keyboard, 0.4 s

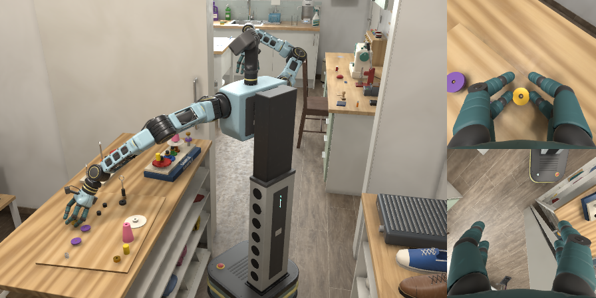R 136 582 2258, 0 100 0, -74 0 -67, 112, tips 19 -66 131, 19 66 131, -19 66 131, -19 -66 131. L -612 943 1315, -53 79 -32, -52 0 85, 20, tips 19 18 131, 19 -18 131, -19 -22 132, -19 21 132. Base. Camera 979, 0 43 90, 100 1 0

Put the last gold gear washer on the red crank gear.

L> x15 thumb 0 -6 0 index 0 6 0 middle 0 -2 0 ring 0 2 0
